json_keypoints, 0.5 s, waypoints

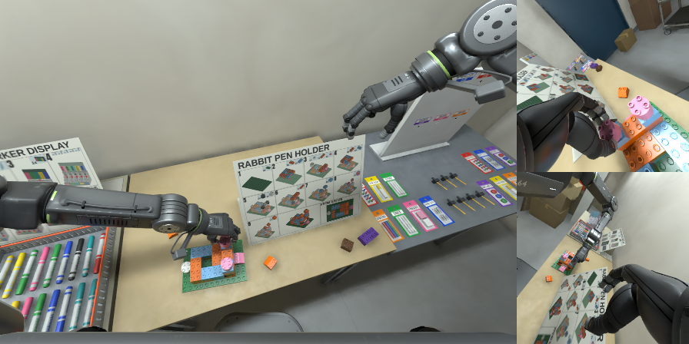R 449 -219 422, 0 0 -100, 6 100 0, 51, tips 13 8 105, 20 71 105, 6 71 105, -8 34 55, -18 33 50. L 347 96 109, 0 1 -100, -19 98 1, 30, tips 13 -17 104, 20 -59 105, 5 -59 105, -9 -36 47, -18 -35 43. Base. Head 0 52. Camera 129 -1 701, 62 0 -79, 0 -100 0
{"right": {"points": [448.8, -219.0, 541.6, 446.5, -254.1, 421.5, 451.0, -183.1, 421.7], "thumb": [12.8, 7.5, 104.6], "index": [19.6, 71.2, 105.1], "middle": [5.5, 71.5, 105.3], "ring": [-8.4, 33.6, 55.4], "little": [-18.1, 32.6, 49.9]}, "left": {"points": [346.9, 94.4, 228.8, 342.6, 120.8, 109.1, 352.3, 71.5, 108.5], "thumb": [12.7, -16.6, 104.2], "index": [19.9, -59.5, 105.3], "middle": [4.7, -59.4, 105.5], "ring": [-8.9, -36.1, 47.1], "little": [-18.3, -34.9, 43.0]}, "base": [0.0, 0.0, 0.000], "head": [0.000, 0.900]}

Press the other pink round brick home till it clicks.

{"right": {"points": [448.4, -218.8, 541.8, 446.3, -254.0, 421.7, 450.8, -182.7, 422.0], "thumb": [13.0, 7.7, 104.6], "index": [20.4, 71.8, 105.4], "middle": [5.5, 71.3, 105.2], "ring": [-8.4, 33.6, 55.6], "little": [-17.5, 32.8, 49.1]}, "left": {"points": [344.5, 110.7, 250.9, 337.3, 153.5, 133.5, 349.7, 83.8, 128.8], "thumb": [12.6, -7.2, 104.3], "index": [20.0, -71.0, 105.5], "middle": [4.8, -71.1, 105.7], "ring": [-8.8, -34.5, 52.5], "little": [-17.9, -33.2, 47.6]}, "head": [0.003, 0.903]}
